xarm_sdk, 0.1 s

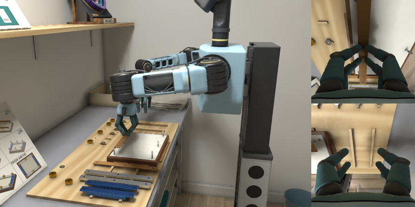R 422 -275 941, 0 0 -100, 0 -100 0, 64, tips 19 -40 131, 19 40 131, -19 40 131, -19 -40 131. L 433 -15 911, 0 1 -100, -100 0 0, 6, tips 19 11 131, 19 -11 131, -19 -11 131, -19 11 131. Base. Camera 56 1143 1403, 20 -94 -29, -98 -21 0
right.set_servo_cartesian([422.1, -274.6, 940.9, -179.8, 0.0, 0.0])
right.set_gripper_position(484)
right.move_thumb(18.6, -40.0, 131.2)
right.move_index(18.6, 39.9, 131.2)
right.move_middle(-18.6, 39.9, 131.0)
right.move_ring(-18.6, -39.9, 131.0)
left.set_servo_cartesian([433.4, -14.5, 910.8, -179.7, 0.4, -89.9])
left.set_gripper_position(48)
left.move_thumb(18.6, 11.5, 130.7)
left.move_index(18.6, -11.1, 130.9)
left.move_middle(-18.6, -11.2, 130.9)
left.move_ring(-18.6, 11.4, 130.9)
base.move(0.0, 0.0, 0.0)

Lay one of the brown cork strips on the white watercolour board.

right.set_servo_cartesian([422.1, -274.5, 940.9, -179.8, 0.0, 0.0])
right.set_gripper_position(486)
right.move_thumb(18.6, -39.4, 131.3)
right.move_index(18.6, 39.4, 131.5)
right.move_middle(-18.6, 40.6, 131.3)
right.move_ring(-18.6, -40.6, 131.3)
left.set_servo_cartesian([443.0, -16.5, 911.8, -178.0, 1.5, -90.1])
left.set_gripper_position(0)
left.move_thumb(18.6, 3.2, 127.4)
left.move_index(18.6, 1.7, 125.3)
left.move_middle(-18.6, 1.7, 125.2)
left.move_ring(-18.6, -1.7, 125.2)
base.move(0.0, -0.1, 0.0)
